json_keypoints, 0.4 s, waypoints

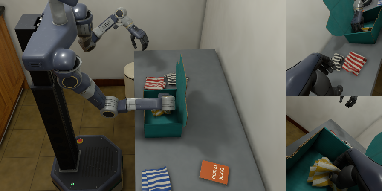R 513 -49 851, 0 20 -98, -1 98 20, 1, tips 16 40 123, 21 55 125, 4 56 124, -12 51 122, -28 54 109. L 393 323 1002, 12 -8 -99, -82 56 -14, 42, tips 15 -18 124, 21 -76 125, 4 -76 125, -13 -76 122, -28 -78 110. Base. Camera 391 -1203 2044, 1 72 -69, 100 -2 0
{"right": {"points": [513.4, -72.0, 968.3, 513.5, -58.8, 848.6, 513.4, -38.2, 852.7], "thumb": [15.8, 39.8, 122.6], "index": [21.2, 55.2, 125.1], "middle": [3.8, 56.5, 124.3], "ring": [-12.1, 51.3, 121.7], "little": [-27.5, 53.6, 109.3]}, "left": {"points": [378.6, 333.4, 1120.9, 367.1, 340.9, 997.6, 418.1, 305.9, 1006.6], "thumb": [15.0, -18.1, 124.0], "index": [20.7, -75.7, 125.1], "middle": [3.7, -75.6, 125.0], "ring": [-12.5, -75.9, 121.7], "little": [-27.7, -77.8, 109.7]}, "base": [0.0, 0.0, 0.000]}

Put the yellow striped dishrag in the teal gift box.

{"right": {"points": [513.3, -100.2, 948.3, 513.4, -81.6, 829.3, 513.5, -62.2, 834.0], "thumb": [16.8, 48.1, 119.3], "index": [20.6, 48.6, 122.7], "middle": [4.0, 54.3, 123.4], "ring": [-12.1, 51.7, 121.7], "little": [-27.4, 54.0, 109.3]}, "left": {"points": [378.6, 333.4, 1120.9, 367.1, 340.9, 997.6, 418.2, 305.8, 1006.6], "thumb": [15.1, -18.0, 124.0], "index": [20.7, -75.8, 125.1], "middle": [3.7, -75.7, 125.0], "ring": [-12.5, -75.7, 121.7], "little": [-27.8, -78.0, 109.7]}, "base": [0.0, 0.1, 0.000]}
